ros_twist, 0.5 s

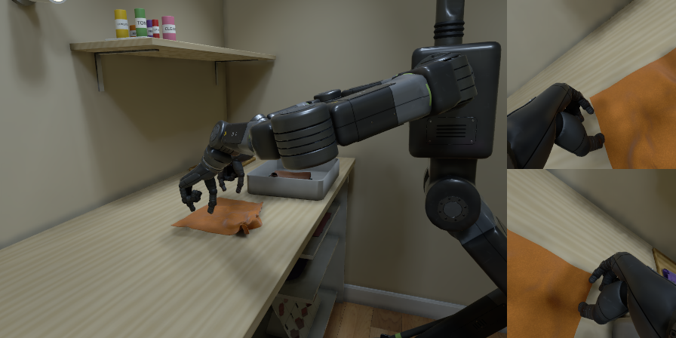R 598 20 847, 0 7 -100, 100 -10 -1, 23, tips 15 20 125, 15 73 125, 6 43 74, -10 40 66, -21 39 59. L 573 250 860, -1 -8 -100, -100 -2 2, 23, tips 15 -20 124, 15 -73 125, 6 -44 74, -10 -40 66, -22 -40 60. Base. Camera 77 1053 1191, 38 -89 -24, -92 -39 -2

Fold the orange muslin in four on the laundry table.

right_twist: {linear: {x: 0.058, y: -0.010, z: -0.019}, angular: {x: 0.00, y: 0.00, z: 0.00}}
right_gripper: {position: 0.023}
right_thumb: {thumb_x: 0.000, thumb_y: 0.000, thumb_z: 0.000}
right_index: {index_x: 0.000, index_y: 0.000, index_z: 0.000}
right_middle: {middle_x: 0.000, middle_y: 0.000, middle_z: 0.000}
right_ring: {ring_x: 0.000, ring_y: 0.000, ring_z: 0.000}
right_little: {little_x: 0.000, little_y: 0.000, little_z: 0.000}
left_twist: {linear: {x: 0.091, y: -0.001, z: -0.045}, angular: {x: 0.00, y: 0.00, z: 0.00}}
left_gripper: {position: 0.023}
left_thumb: {thumb_x: 0.000, thumb_y: 0.000, thumb_z: 0.000}
left_index: {index_x: 0.000, index_y: 0.000, index_z: 0.000}
left_middle: {middle_x: 0.000, middle_y: 0.000, middle_z: 0.000}
left_ring: {ring_x: 0.000, ring_y: 0.000, ring_z: 0.000}
left_little: {little_x: 0.000, little_y: 0.000, little_z: 0.000}
cmd_vel: {linear: {x: 0.000, y: 0.000}, angular: {z: 0.000}}
